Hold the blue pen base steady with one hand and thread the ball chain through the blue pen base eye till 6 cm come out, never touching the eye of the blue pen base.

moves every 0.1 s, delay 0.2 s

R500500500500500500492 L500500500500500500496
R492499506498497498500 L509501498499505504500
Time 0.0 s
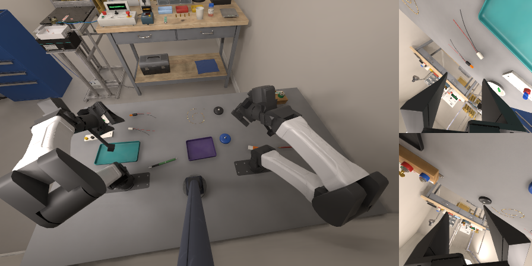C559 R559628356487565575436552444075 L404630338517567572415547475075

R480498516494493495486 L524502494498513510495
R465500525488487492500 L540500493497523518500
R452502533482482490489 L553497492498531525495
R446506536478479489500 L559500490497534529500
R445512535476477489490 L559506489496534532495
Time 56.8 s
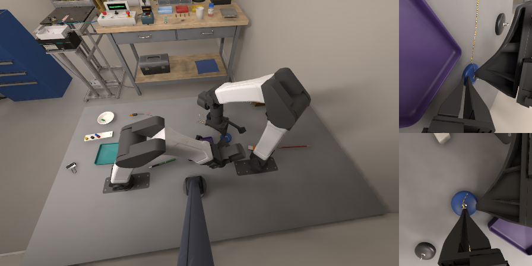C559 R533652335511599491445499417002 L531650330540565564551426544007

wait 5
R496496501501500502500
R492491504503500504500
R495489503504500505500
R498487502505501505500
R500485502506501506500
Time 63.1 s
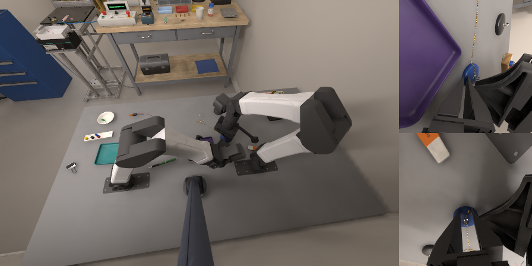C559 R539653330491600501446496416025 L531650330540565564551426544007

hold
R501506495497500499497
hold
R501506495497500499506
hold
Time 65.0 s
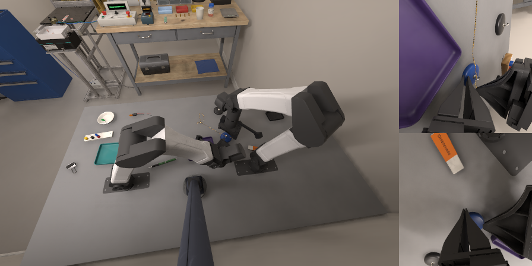C559 R547652330502600490449493414002 L531650330540565565551426544007

R513510496495495494500
R511511498
R509511497498497497500
hold
R505507500
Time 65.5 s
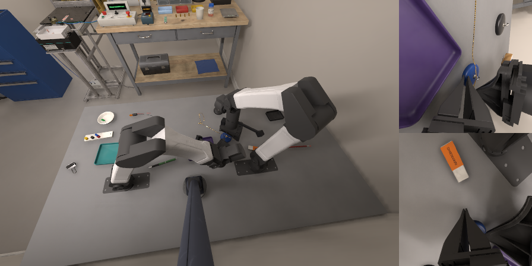C559 R550654328509598484452490413002 L531650330540565565551426544007

hold
hold
hold
hold
R503504501500499498520
hold
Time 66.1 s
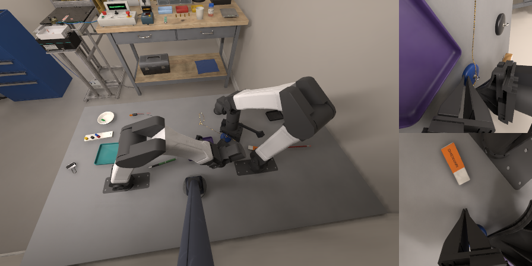C559 R551655328509598484453490412002 L531650330540565565551426544007

hold
R503503500
R503496501500499499500
R504483504501499500500
R502471507500500502500
R499461510500501504500
R496458516499502504500
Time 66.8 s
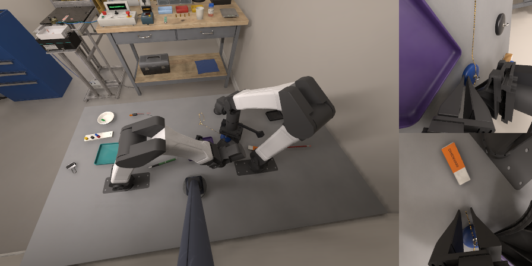C559 R551655328510598483453490412022 L531650330540565565551426544007

R496462517496503503500
R497466519493504501500
R498468521492505501500
R499471522492504501500
R500472520494504501500
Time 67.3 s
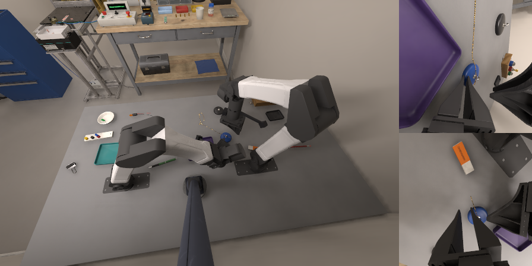C559 R549641337505599485449490415022 L531650330540565565551426544007

R500476514495503501500
R501482508
R501488502
R501494499495500500500
hold
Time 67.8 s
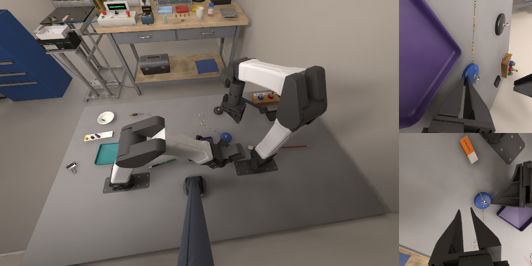C559 R548633345502599483444487418022 L531650330540565565551426544007

hold
hold
L491507499499500503500
L490493498501499501508
L486484499
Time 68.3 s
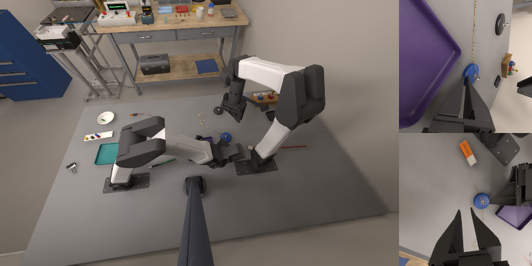C559 R549632344503598480444485418022 L531650330540565565551426544007

L482476500501499501521
L477464502501500501500
L471461502499501502522
L462457505
L455456510499501502514
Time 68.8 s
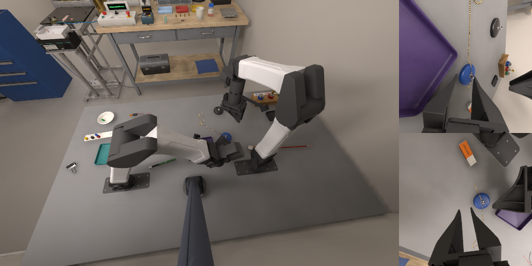C559 R549632344503598480444485418022 L527644330540565565551425543057

L452460512
L454468512499502504505
L462479508
L472488504
L481496501
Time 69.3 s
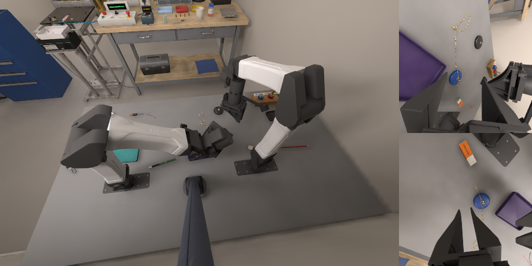C559 R549632344503598480444485418022 L513628334541563566548424543075

L488501499498502504500
L492502499
hold
hold
hold
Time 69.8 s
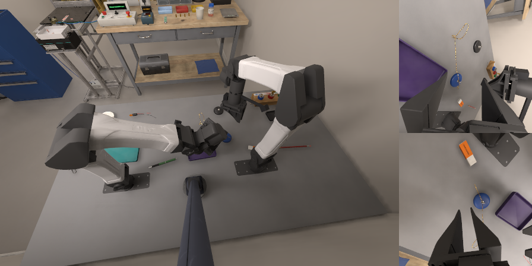C559 R549632344503598480444485418022 L509627334540565565551426543075

hold
hold
hold
hold
hold
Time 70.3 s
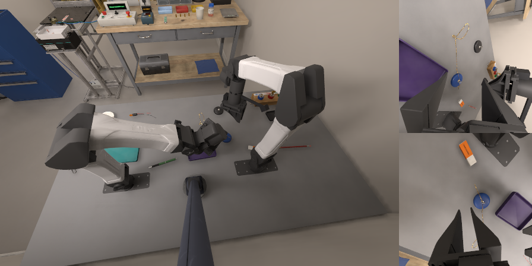C559 R549632344503598480444485418022 L509627334539565564551426544075

hold
hold
hold
hold
hold
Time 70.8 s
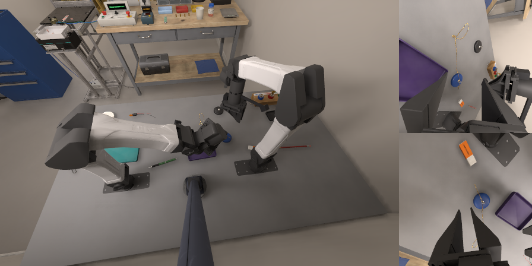C559 R549632344503598480444485418022 L509627334539565564551426544075

done
